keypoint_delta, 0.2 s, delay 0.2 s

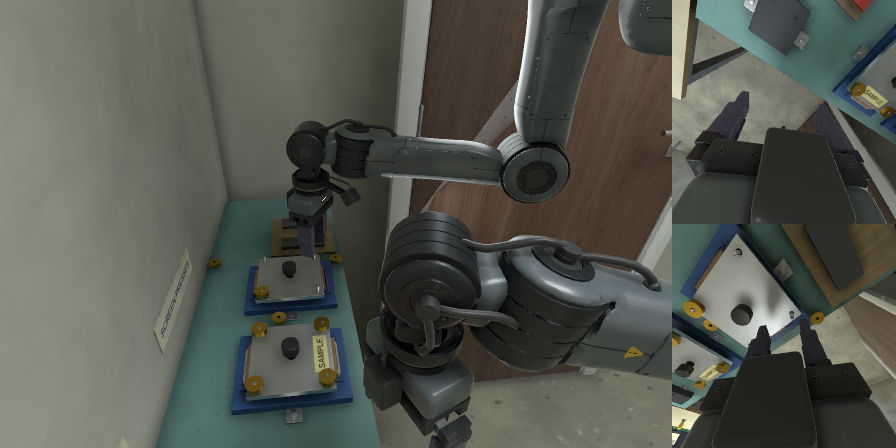R -49 434 625, 0 100 0, 39 0 92, 44. L 70 388 224, 0 100 0, -47 0 88, 94. Base. Camera 517, 0 53 85, 100 1 0

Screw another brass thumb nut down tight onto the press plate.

R532501535552500500454500501 L500500500 B500500500
